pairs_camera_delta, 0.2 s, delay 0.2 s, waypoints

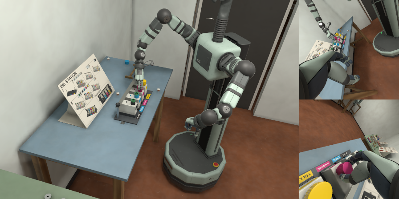R -60 -84 1653, -6 80 59, 1 60 -80, 31, tips 12 17 104, 19 61 105, 5 61 105, -9 36 47. L 208 160 1245, -7 80 59, 41 57 -72, 39, tips 13 -14 105, 20 -65 105, 5 -65 105, -8 -34 56. Base. Camera 1864, 7 -80 -59

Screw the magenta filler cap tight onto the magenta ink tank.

R: position x=+0 y=+0 z=+0 rotation rx=-3.0 ry=+38.5 rz=+28.6 grip=-15 thumb thumb_x=+3 thumb_y=+21 thumb_z=-5 index index_x=-1 index_y=-10 index_z=-2 middle middle_x=+0 middle_y=-9 middle_z=-3 ring ring_x=+0 ring_y=-1 ring_z=+0 | L: position x=+0 y=+0 z=+0 rotation rx=-0.1 ry=-0.1 rz=+0.1 grip=-1 thumb thumb_x=+1 thumb_y=+1 thumb_z=-1 index index_x=+0 index_y=+0 index_z=+0 middle middle_x=+0 middle_y=+0 middle_z=+0 ring ring_x=+0 ring_y=+0 ring_z=+0 | base forward=+0 left=+0 turn_left=+0.0
